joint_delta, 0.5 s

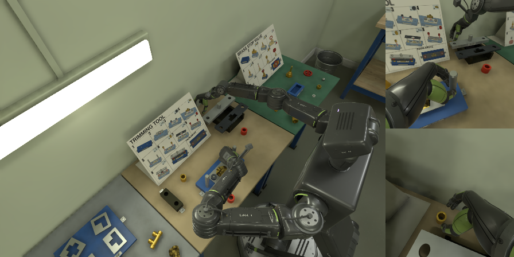R joints 81 19 -86 29 94 -42 21, 748 -193 57, 4 37 -93, 99 -12 -1, 46, tips 15 16 124, 24 77 125, 6 77 125, -10 40 66, -21 39 60. L joints 93 37 -112 126 28 -45 122, 418 -17 80, -6 -56 -82, -99 13 -2, 13, tips 15 -31 124, 24 -59 125, 7 -58 125, -10 -43 56, -22 -42 51. Torso joints 443. Base. Camera 167 585 1143, 39 -47 -79, -81 -58 -6

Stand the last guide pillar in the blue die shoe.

R472441525408512519439499t500500500i500499500m500501500r500500500l500500500 L499500500500499500500525t500512500i500487500m499485500r500501504l500501503 B500500500
